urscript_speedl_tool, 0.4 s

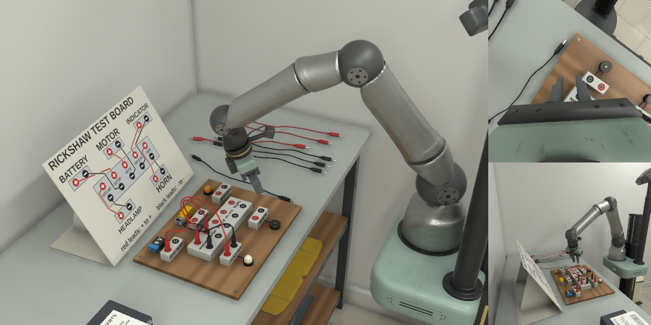R 18 965 1307, 34 94 7, 21 0 -98, 24. Camera 1048, -1 56 83, 100 2 0

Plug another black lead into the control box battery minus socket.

speedl(in_tool([0.052, -0.029, 0.028, -0.27, 0.36, 0.55]), a=5)
rq_move(199)
